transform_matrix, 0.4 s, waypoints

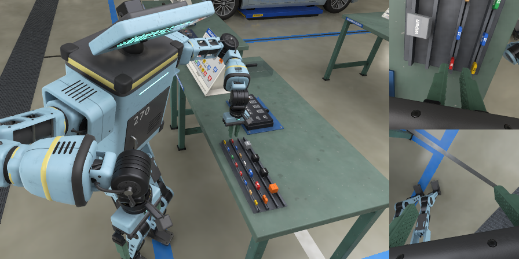R 372 -425 332, 0 0 -100, 0 -100 0, 110. L 336 322 75, 1 -1 -100, -73 -69 0, 18. Base. Camera 633 -694 952, -34 69 -64, 88 47 4
right matrix: 1.000 0.000 0.003 0.372 0.000 -1.000 0.000 -0.425 0.003 0.000 -1.000 0.332; gripper: 0.110
left matrix: 0.686 -0.728 0.006 0.336 -0.728 -0.686 -0.007 0.322 0.009 0.000 -1.000 0.075; gripper: 0.018
base: 0.000 0.000 0.000

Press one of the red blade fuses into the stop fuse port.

right matrix: 1.000 0.000 0.002 0.372 0.000 -1.000 -0.001 -0.425 0.002 0.001 -1.000 0.332
left matrix: 0.686 -0.728 -0.003 0.335 -0.728 -0.686 -0.005 0.327 0.002 0.005 -1.000 0.073
